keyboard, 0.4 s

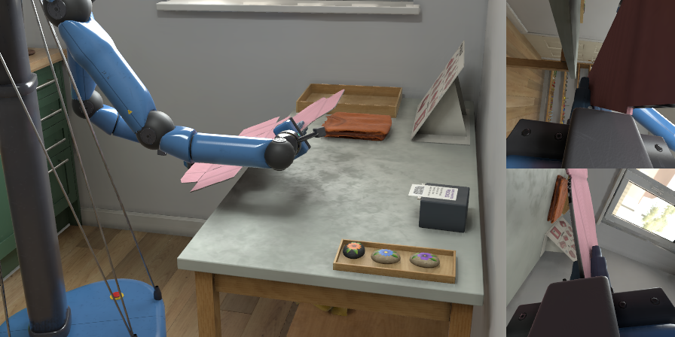R 113 580 1770, 29 2 96, -53 -83 18, 6. L -172 733 1948, 43 -6 -90, -9 -100 2, 7. Base. Camera 1530, -1 37 93, 100 3 0

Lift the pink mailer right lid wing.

R> a19 r28 w5 k3 q1 l13 x6 L> d10 r15 s3 i7 j25 x7
